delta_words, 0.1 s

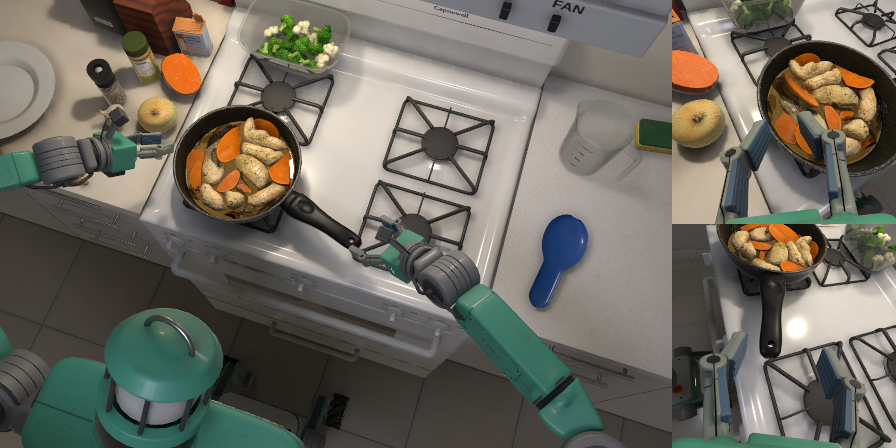R 54 1112 384, -54 63 55, 70 -2 71, 70. L -361 1123 589, 62 62 48, 74 -27 -61, 30. Base. Camera 1282, -1 94 35, 100 1 0

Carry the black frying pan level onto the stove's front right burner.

R left 21 down 31 away 13 tipnear 4 ccw 6 tipright 3 L left 10 down 18 away 31 tipnear 5 tipleft 5 B500500500
